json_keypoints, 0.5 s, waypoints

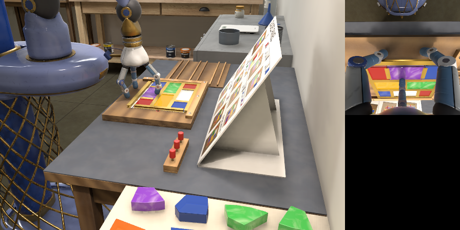R 363 1 32, 4 1 -100, 50 87 3, 90, tips 0 -44 146, 44 25 147, -56 32 145. Base. Camera 739 -929 435, -24 86 -45, 97 26 -2
{"arm": {"points": [358.4, 0.3, 152.1, 335.6, -46.5, 30.8, 390.4, 49.3, 33.7], "thumb": [0.0, -44.2, 146.3], "index": [44.3, 24.9, 147.5], "middle": [-56.4, 31.6, 145.2]}, "base": [0.0, 0.0, 0.000]}

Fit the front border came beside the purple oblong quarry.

{"arm": {"points": [357.6, 1.1, 158.9, 346.9, -41.2, 37.1, 394.6, 43.0, 42.1], "index": [38.1, 21.9, 146.4], "middle": [-42.1, 24.0, 146.4]}, "base": [-0.2, 0.1, 0.000]}
